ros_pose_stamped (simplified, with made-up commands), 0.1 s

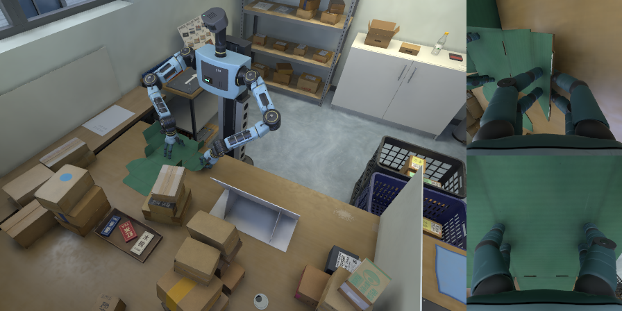R 460 -67 14, 0 3 -100, -100 -3 0, 112, tips 19 -67 131, 19 67 131, -19 66 131, -19 -66 131. L 450 173 34, 1 -50 -86, -2 86 -50, 1, tips 19 8 132, 19 -10 132, -19 -10 132, -19 9 131. Base. Camera 1253 863 1186, -59 -37 -72, -55 83 3
right_pose: {position: {x: 0.4597, y: -0.0671, z: 0.0144}, orientation: {x: -0.716, y: 0.698, z: 0.010, w: 0.011}}
right_gripper: {position: 0.1117}
right_thumb: {thumb_x: 0.0188, thumb_y: -0.0668, thumb_z: 0.1308}
right_index: {index_x: 0.0186, index_y: 0.0669, index_z: 0.1306}
right_middle: {middle_x: -0.0186, middle_y: 0.0664, middle_z: 0.1308}
right_ring: {ring_x: -0.0186, ring_y: -0.0664, ring_z: 0.1315}
left_pose: {position: {x: 0.4500, y: 0.1726, z: 0.0337}, orientation: {x: -0.011, y: 0.966, z: -0.260, w: 0.004}}
left_gripper: {position: 0.0010}
left_thumb: {thumb_x: 0.0187, thumb_y: 0.0077, thumb_z: 0.1318}
left_index: {index_x: 0.0186, index_y: -0.0095, index_z: 0.1319}
left_middle: {middle_x: -0.0186, middle_y: -0.0096, middle_z: 0.1316}
left_ring: {ring_x: -0.0186, ring_y: 0.0086, ring_z: 0.1313}
base: {forward: 0.0000, left: 0.0000, turn_left: 0.000}

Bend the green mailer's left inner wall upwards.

right_pose: {position: {x: 0.4589, y: -0.0678, z: 0.0069}, orientation: {x: -0.716, y: 0.698, z: 0.012, w: 0.012}}
right_thumb: {thumb_x: 0.0182, thumb_y: -0.0651, thumb_z: 0.1316}
right_index: {index_x: 0.0186, index_y: 0.0657, index_z: 0.1310}
right_middle: {middle_x: -0.0186, middle_y: 0.0657, middle_z: 0.1309}
right_ring: {ring_x: -0.0186, ring_y: -0.0662, ring_z: 0.1317}
left_pose: {position: {x: 0.4508, y: 0.1723, z: 0.0332}, orientation: {x: -0.012, y: 0.966, z: -0.260, w: 0.003}}
left_gripper: {position: 0.0000}
left_thumb: {thumb_x: 0.0187, thumb_y: -0.0043, thumb_z: 0.1252}
left_index: {index_x: 0.0186, index_y: 0.0094, index_z: 0.1213}
left_middle: {middle_x: -0.0186, middle_y: 0.0078, middle_z: 0.1220}
left_ring: {ring_x: -0.0186, ring_y: -0.0089, ring_z: 0.1218}
base: {forward: 0.0000, left: 0.0002, turn_left: 0.000}
